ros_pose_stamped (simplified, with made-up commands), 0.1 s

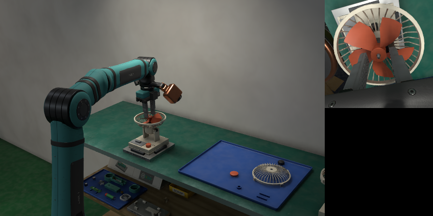R 656 312 178, 0 0 -100, 98 18 0, 34. Camera -291 -1006 863, 57 73 -38, 78 -63 -5
pose: {position: {x: 0.6563, y: 0.3120, z: 0.1777}, orientation: {x: 0.639, y: 0.769, z: 0.000, w: 0.003}}
gripper: {position: 0.0343}

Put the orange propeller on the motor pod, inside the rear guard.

pose: {position: {x: 0.6790, y: 0.2744, z: 0.1992}, orientation: {x: 0.582, y: 0.813, z: 0.002, w: 0.000}}
